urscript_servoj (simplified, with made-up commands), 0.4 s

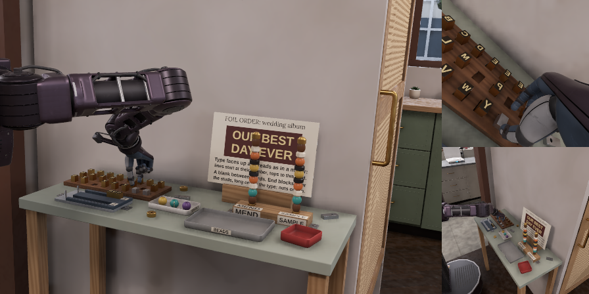R joints 95 29 -118 105 -134 56 -92, 532 -43 47, 0 0 -100, 99 15 0, 13, tips 13 21 104, 12 58 105, 5 36 62, -8 34 55, -18 33 50. Torso joints 638. Base. Camera -541 -975 462, 83 51 -21, 53 -85 5
servoj([1.6620, 0.5030, -2.0616, 1.8363, -2.3391, 0.9778, -1.5987])
rq_move(214)
set_thumb([0.013, 0.021, 0.104])
set_index([0.012, 0.058, 0.105])
set_middle([0.005, 0.036, 0.062])
set_ring([-0.008, 0.034, 0.055])
set_little([-0.018, 0.033, 0.050])
set_torso([0.638])
set_base([0.000, 0.000, 0.0000])

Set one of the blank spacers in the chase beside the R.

servoj([1.6162, 0.4859, -2.0810, 1.8142, -2.3970, 0.9678, -1.5527])
set_thumb([0.013, 0.022, 0.104])
set_index([0.013, 0.057, 0.105])
set_middle([0.005, 0.037, 0.062])
set_torso([0.641])
set_base([0.000, 0.000, 0.0003])
